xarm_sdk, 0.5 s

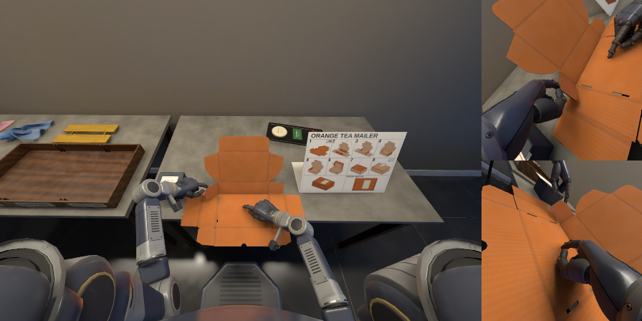R 370 -69 790, 20 22 -95, 65 70 30, 0, tips 33 78 94, 29 110 121, 5 40 64, -9 37 59, -22 37 54. L 431 201 854, -1 -12 -99, -79 62 -7, 0, tips 33 -78 94, 28 -110 122, 5 -40 64, -10 -38 59, -22 -38 54. Base. Head 0 52. Camera 106 1 1526, 62 0 -78, 0 -100 0
right.set_servo_cartesian([370.3, -68.6, 790.1, 162.4, -0.2, 137.2])
right.set_gripper_position(0)
right.move_thumb(33.1, 77.9, 94.2)
right.move_index(28.7, 110.0, 121.2)
right.move_middle(5.3, 40.5, 64.0)
right.move_ring(-9.5, 37.2, 59.1)
right.move_little(-21.6, 37.3, 54.4)
left.set_servo_cartesian([431.0, 200.7, 854.5, -175.9, -5.7, -128.5])
left.set_gripper_position(0)
left.move_thumb(32.6, -77.9, 94.0)
left.move_index(27.9, -109.8, 121.6)
left.move_middle(5.4, -40.1, 64.2)
left.move_ring(-9.8, -37.5, 58.9)
left.move_little(-22.2, -37.8, 54.2)
base.move(0.0, 0.0, 0.0)
head.move(0.0, 51.5)

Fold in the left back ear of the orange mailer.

right.set_servo_cartesian([364.7, -73.3, 778.9, 165.0, 0.1, 137.3])
right.move_thumb(33.3, 78.1, 94.5)
right.move_index(25.2, 88.1, 127.2)
right.move_middle(5.3, 39.6, 63.8)
right.move_ring(-9.5, 37.3, 59.0)
right.move_little(-21.4, 37.4, 54.4)
left.set_servo_cartesian([410.1, 109.9, 854.8, -169.4, -0.7, -109.9])
left.move_thumb(32.7, -77.8, 94.1)
left.move_index(29.9, -109.9, 121.4)
left.move_middle(5.3, -40.7, 63.7)
left.move_ring(-9.6, -37.8, 58.2)
left.move_little(-21.9, -37.8, 55.0)
base.move(-0.1, 0.0, 0.0)
